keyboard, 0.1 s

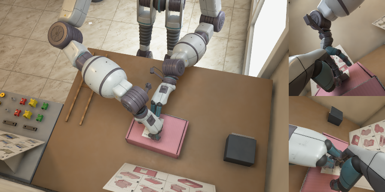R -89 1179 412, -32 94 14, 72 33 -61, 53, tips 22 20 153, 30 92 154, 6 96 154. L -49 1175 451, -21 74 -64, 23 67 71, 11, tips 21 -38 153, 30 -69 154, 7 -71 153. Base. Camera 2087, -8 90 43, 100 8 0

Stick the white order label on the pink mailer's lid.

R> z11 index 0 2 0 L> r1 z18 thumb 0 2 0
